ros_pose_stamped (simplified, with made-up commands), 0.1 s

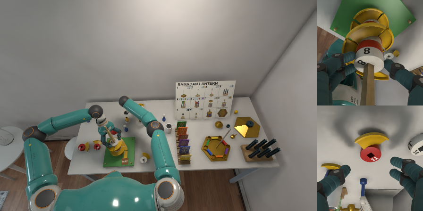R 628 -107 65, 6 -42 -91, 99 14 0, 67, tips 0 -43 145, 12 42 146, -12 42 147. L 389 56 182, -33 -23 -92, 56 -83 0, 46, tips 0 31 145, 12 -32 146, -12 -32 147. Base. Camera -16 -199 1112, 57 -2 -82, -6 -100 -1
right_pose: {position: {x: 0.6278, y: -0.1074, z: 0.0654}, orientation: {x: 0.639, y: 0.738, z: -0.141, w: 0.164}}
right_gripper: {position: 0.0671}
right_thumb: {thumb_x: 0.0000, thumb_y: -0.0426, thumb_z: 0.1453}
right_index: {index_x: 0.0115, index_y: 0.0417, index_z: 0.1461}
right_middle: {middle_x: -0.0115, middle_y: 0.0416, middle_z: 0.1465}
left_pose: {position: {x: 0.3892, y: 0.0561, z: 0.1824}, orientation: {x: 0.935, y: 0.289, z: -0.196, w: 0.060}}
left_gripper: {position: 0.0458}
left_thumb: {thumb_x: 0.0000, thumb_y: 0.0311, thumb_z: 0.1449}
left_index: {index_x: 0.0115, index_y: -0.0320, index_z: 0.1462}
left_middle: {middle_x: -0.0115, middle_y: -0.0317, middle_z: 0.1465}
base: {forward: 0.0000, left: 0.0000, turn_left: 0.000}

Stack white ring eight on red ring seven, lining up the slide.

right_pose: {position: {x: 0.6279, y: -0.1073, z: 0.0658}, orientation: {x: 0.639, y: 0.738, z: -0.141, w: 0.164}}
right_gripper: {position: 0.0680}
right_thumb: {thumb_x: 0.0000, thumb_y: -0.0432, thumb_z: 0.1453}
right_index: {index_x: 0.0115, index_y: 0.0420, index_z: 0.1461}
right_middle: {middle_x: -0.0115, middle_y: 0.0419, middle_z: 0.1466}
left_pose: {position: {x: 0.3923, y: 0.0588, z: 0.1930}, orientation: {x: 0.935, y: 0.289, z: -0.196, w: 0.060}}
left_gripper: {position: 0.0527}
left_thumb: {thumb_x: 0.0000, thumb_y: 0.0375, thumb_z: 0.1449}
left_index: {index_x: 0.0115, index_y: -0.0380, index_z: 0.1462}
left_middle: {middle_x: -0.0115, middle_y: -0.0377, middle_z: 0.1465}
base: {forward: 0.0001, left: 0.0000, turn_left: 0.000}
